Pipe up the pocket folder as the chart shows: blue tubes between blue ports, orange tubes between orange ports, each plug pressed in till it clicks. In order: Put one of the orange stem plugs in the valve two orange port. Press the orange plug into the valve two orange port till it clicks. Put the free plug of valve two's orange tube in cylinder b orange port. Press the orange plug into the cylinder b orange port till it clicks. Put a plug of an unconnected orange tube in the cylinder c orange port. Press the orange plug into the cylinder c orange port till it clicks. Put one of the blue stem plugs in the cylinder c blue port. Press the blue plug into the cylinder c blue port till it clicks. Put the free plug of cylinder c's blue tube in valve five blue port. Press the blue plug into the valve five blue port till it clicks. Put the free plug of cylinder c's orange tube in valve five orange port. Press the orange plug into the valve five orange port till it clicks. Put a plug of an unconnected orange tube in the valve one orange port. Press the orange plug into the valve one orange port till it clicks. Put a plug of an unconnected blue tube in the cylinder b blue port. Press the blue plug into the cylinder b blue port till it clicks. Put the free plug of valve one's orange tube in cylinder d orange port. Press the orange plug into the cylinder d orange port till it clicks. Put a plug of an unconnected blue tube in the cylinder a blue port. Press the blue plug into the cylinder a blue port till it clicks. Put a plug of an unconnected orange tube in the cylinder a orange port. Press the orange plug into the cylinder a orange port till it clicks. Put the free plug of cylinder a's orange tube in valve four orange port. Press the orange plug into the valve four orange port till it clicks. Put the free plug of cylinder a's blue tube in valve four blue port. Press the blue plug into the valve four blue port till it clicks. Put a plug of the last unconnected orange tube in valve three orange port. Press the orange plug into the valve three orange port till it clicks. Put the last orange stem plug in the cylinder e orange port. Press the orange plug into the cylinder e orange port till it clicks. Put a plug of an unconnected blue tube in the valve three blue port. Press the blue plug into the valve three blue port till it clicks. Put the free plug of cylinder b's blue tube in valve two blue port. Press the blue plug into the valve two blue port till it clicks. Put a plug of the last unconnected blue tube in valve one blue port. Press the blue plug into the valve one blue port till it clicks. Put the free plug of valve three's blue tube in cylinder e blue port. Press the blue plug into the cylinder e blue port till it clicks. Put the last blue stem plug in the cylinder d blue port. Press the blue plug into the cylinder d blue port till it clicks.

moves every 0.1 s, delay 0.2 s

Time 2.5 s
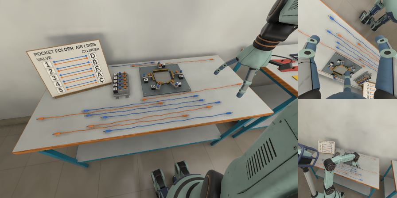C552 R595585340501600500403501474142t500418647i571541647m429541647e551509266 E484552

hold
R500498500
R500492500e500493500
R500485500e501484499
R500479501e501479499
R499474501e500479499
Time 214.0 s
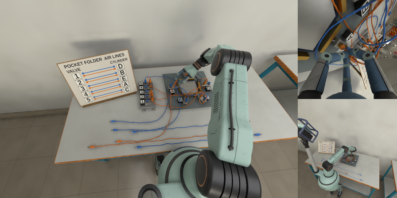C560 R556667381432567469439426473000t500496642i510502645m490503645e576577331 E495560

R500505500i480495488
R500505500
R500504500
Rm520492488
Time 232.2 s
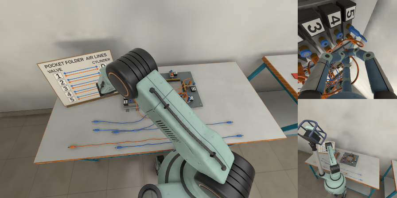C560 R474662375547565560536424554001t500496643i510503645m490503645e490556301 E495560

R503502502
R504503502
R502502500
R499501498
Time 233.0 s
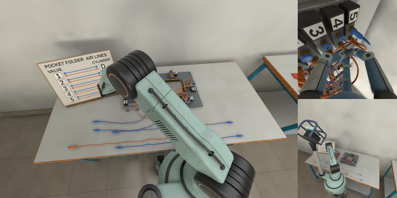C560 R474665376546565560536424554001t500496643i510503645m490503645e489558302 E495560

R502501500
R501501499
hold
hold
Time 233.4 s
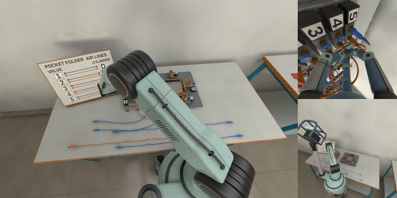C560 R475665376546565560536424554001t500496643i510503645m490503645e489558302 E495560

R500502500
R500504500
R501505500
R501506500t500508495
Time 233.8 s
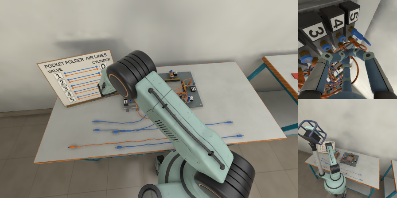C560 R475666376546565560536424554001t500496643i510503645m490503645e489558302 E495560

hold
hold
hold
R500504501t500511493i478490485m522490485
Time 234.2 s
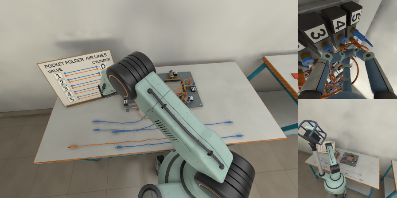C560 R475667376547565560536424554000t500496643i510504645m490503645e489560302 E495560

R500505501499500501500t500514491i474487481m526487481
R501504501497500502500t500508495i481491487m520491487
R502501501494500504500t500495501i494498496m506499496
R503496502485500511500t500486504i504504501m496504501
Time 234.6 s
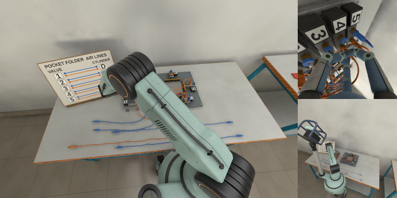C560 R474667376546566560536425555000t500498642i510504645m490504645e489560302 E495560

R504491504475500517500t500486504i506505501m494506501
R505487506470500522500i506505502m494506502
R505485508468500524500t500497501i503504502
R504486509470500523500
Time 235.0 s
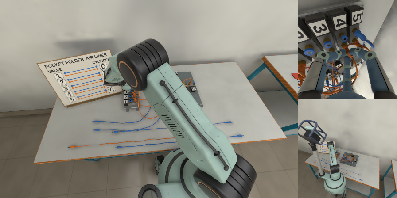C560 R476665376532586540548449571015t500485646i514507646m487507646e497552305 E495560

R502489509474500521500t500504500i496499500m502499500
R500493506484500514500t500505500i495497499m504498500
Ri495496499m504497500
Rt500504500i495497500m504497500
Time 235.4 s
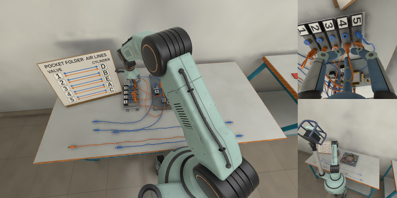C560 R477661378502600503557496582017t500485646i515509647m485509647e511550313 E495560

Rt500504500i496497500m505497500
Rt500504500i496498500m505497500
Rt500504500i495497500m505497500
Rt500504500i495497500m505497500
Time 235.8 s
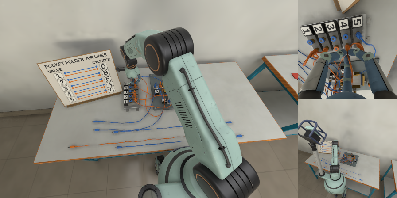C560 R476661378500600500557500582005t500490646i509505647m490506647e513551314 E495560

R500501500t500505500m506497499
R500505499t500506500i494497499m507497499
R499509498t500507499i497499498m503499498
R499512499t500511494i485492491m515491491
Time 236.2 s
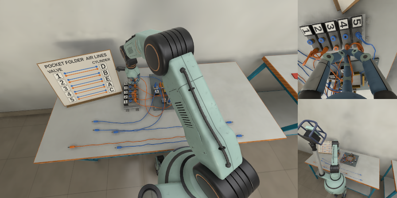C560 R476660379500600500557500582001t500493648i507504648m492504648e513551315 E495560

R500514499t500520486i473484479m528483479
R501513499t500527480i465478468m536477468
hold
R500508500t500527481
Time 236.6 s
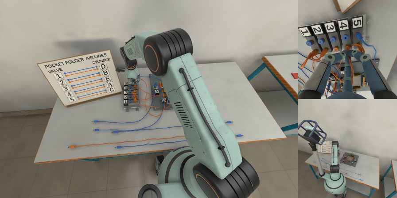C560 R476662379500600501557500582000t500495647i505504647m493506648e512551315 E495560

hold
R500507500i468479470m535478469
R500503500t500518487i476484479m527483478
R500498500t500498496i497496493m506494492
R501494500499500500500t500483500i514506499m489504499
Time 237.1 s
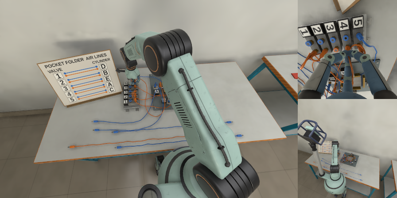C560 R476663379500600501557500582000t500496647i504504647m493506648e512552315 E495560

R500490500t500481500i518509500m486507499
R499479500t500482502i518511501m485509501
R500472499t500492501i510506501m491506501
R501469499t500498500i503502500m497502500
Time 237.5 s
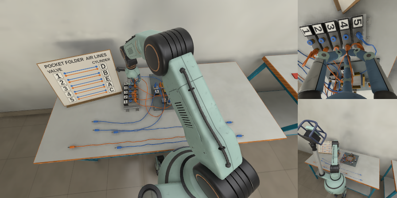C560 R476660378500600500557500582016t500483646i513507645m486507646e513550314 E495560

R500469499t500501500i499499500
R495471492499501501500
R489477481499502502500m501500500
R480487466497506504500
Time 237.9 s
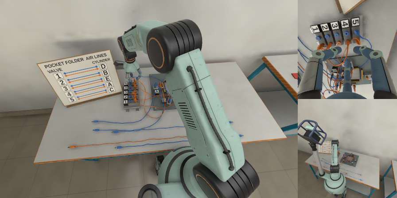C560 R476647378500600500557500582035t500475646i522513646m478512646e515544311 E495560

R473495454495511508500
R470500448494514511500
R470502448493516512500
R469503448492519514500
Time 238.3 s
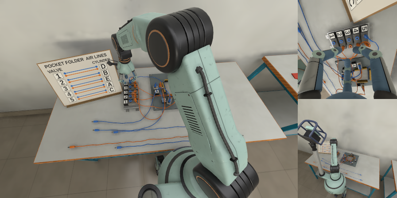C560 R467640364492600497565508576033t500476647i521512646m479512646e515535303 E495560

R469505446491520516500
R470507447491520516500
R470510448491521516500
R473514453492519515500
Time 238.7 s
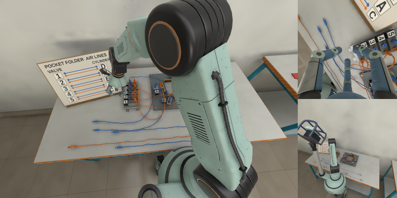C560 R453642341470595492578530554033t500476647i521512646m479512646e515527294 E495560

R477517460493517513500
R481520466494515511500
R484522471495513510500
R485526474495511509500
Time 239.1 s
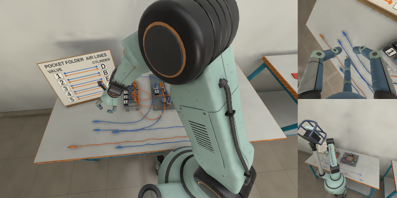C560 R439647320448585493581552527033t500476647i521512646m479512646e512525288 E495560

R484530475495511509500
R482536476496512509500
R482542477497511508500
R484542484498508506500
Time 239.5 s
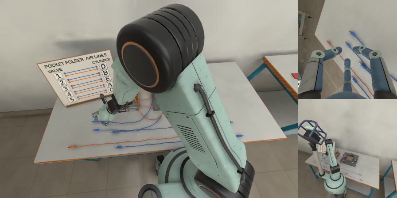C560 R432658308436577497576564508033t500476647i521512646m479512646e503531288 E495560

R486536492499504503500
R492521498
R498507499
hold
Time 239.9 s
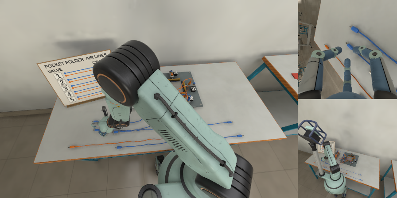C560 R424675301430571503571570497033t500476647i521512646m479512646e489546291 E495560

R500500500
hold
hold
hold
R499499501
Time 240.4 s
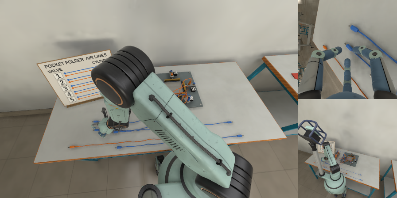C560 R423677301429571503571571497033t500476647i521512646m479512646e487548291 E495560

hold
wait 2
R494507500
R489513501
R488514501
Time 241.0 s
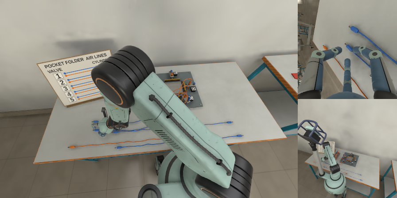C560 R423677301429571503571571497033t500476647i521512646m479512646e487548291 E495560

R489511500500499500500t500506500i495498500m504497500
R492508500t500512500i490495500m510494500
R496506500t500512500i490495500
R498504500t500502499i497498499m503498499
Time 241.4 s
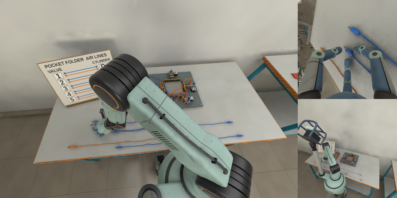C560 R418682301430571502571570497031t500477647i521512646m480512646e484554291 E495560

R500503500t500507496i491494495m509495495
Rt500511494i485492491m515492491
R500501500t500516493i481490489m519490489
Rt500510495
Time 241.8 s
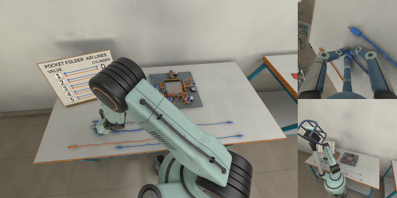C560 R417684302429571502571571498013t500486645i513507645m487507645e483556292 E495560

hold
hold
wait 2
R502489500
R506477501500500499500
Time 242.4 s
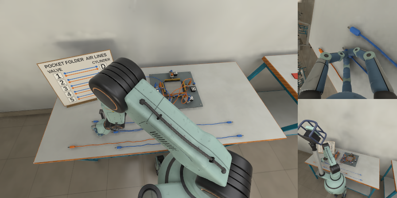C560 R417685302429571502571571498002t500495642i510503644m490503644e482556292 E495560

R516467504500500492500
R525463506499499485500
R528468507499499484500
R528476508500499484500
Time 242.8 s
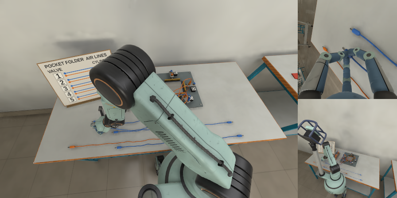C560 R422674302435576502576565498002t500495642i510503644m490503644e488546289 E495560

R523485507500499486500
R518490507501499488500
R514493505501500490500
R512493504500500492500
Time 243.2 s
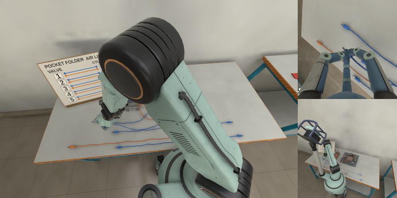C560 R433665305453588500588547498002t500495642i510503644m490503644e498533285 E495560

R513494503500499492500
R514495503500499491500
R517493504500499488500
R522491506500499485500
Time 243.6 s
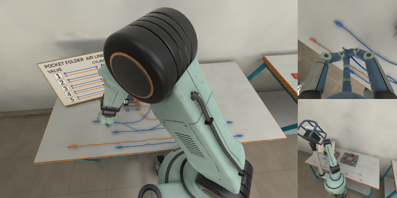C560 R439662307464593501593536499002t500495642i510503644m490503644e501529283 E495560

R529488510500499479500
R537485514500499473500
R541483517501499470500
R542483519501499469500
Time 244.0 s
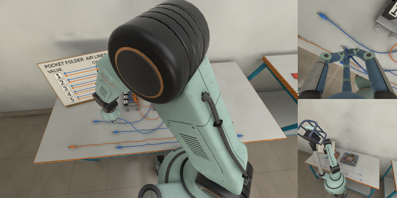C560 R451657310489599499599511501002t500495642i510503644m490503644e503526282 E495560

R542484522501498468500
R544485524501498468500
R545486527500498469500
R546488529500498471500
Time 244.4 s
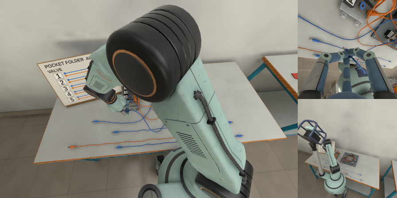C560 R471650319534594500594466503002t500495642i510503644m490503644e502528284 E495560

R544489529500499475500
R540490528500499481500
R528493534500494488500
R514497544500489495500
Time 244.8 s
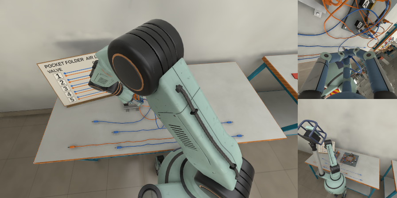C560 R492643331567574501574433504002t500495642i510503644m490503644e499536291 E495560

R506498553500483499500
R505498558500478500500
R505498559500474500500
R503498559500472500500
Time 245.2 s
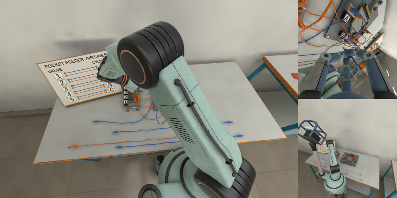C560 R499641352571569514567428517002t500495642i510503644m490503644e501539297 E495560

R490499553500471500500
R473499545500470500500m516495490
R457500522500473500500
R446503499500476500500
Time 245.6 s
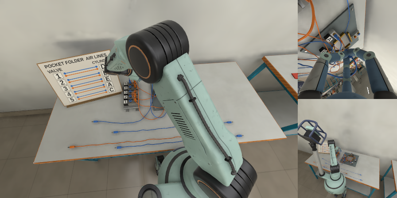C560 R497640377559569541555428542002t500495642i510503644m490503644e504541301 E495560

R443510486500481501500
R447519482500487501500
R464531487500493500500
R482541494
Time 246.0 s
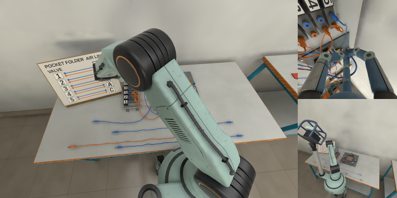C560 R474643378544569557539428557002t500495642i510503644m490503644e498543298 E495560

R494539498
R499530500
R501518500
R501507500
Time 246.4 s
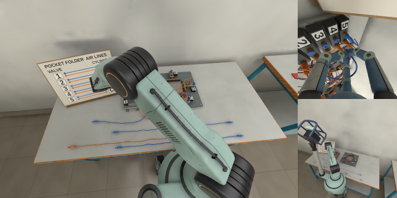C560 R466659375542569559537428559002t500495642i510503644m490503644e490554299 E495560

hold
hold
R497503499500500501500m516495491
R495506498
R498506499
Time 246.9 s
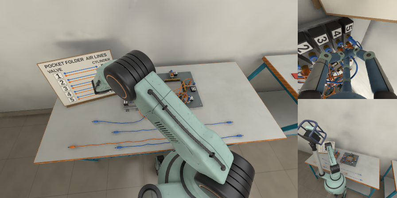C560 R466662376541569559537428559002t500495642i510503644m490503644e489557300 E495560

R502504500
R504504501
R504503502
R501502501
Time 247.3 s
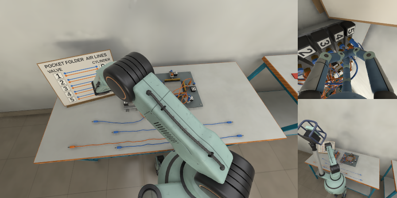C560 R465664375541570559537428559002t500495642i510503644m490503644e488558300 E495560

R498502499
R498503499
R500504500
R501505500
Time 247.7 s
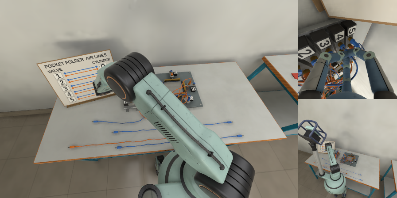C560 R466665375541570559537428559002t500495642i510503644m490503644e488559300 E495560

R501505500
R501504500
hold
R500502500
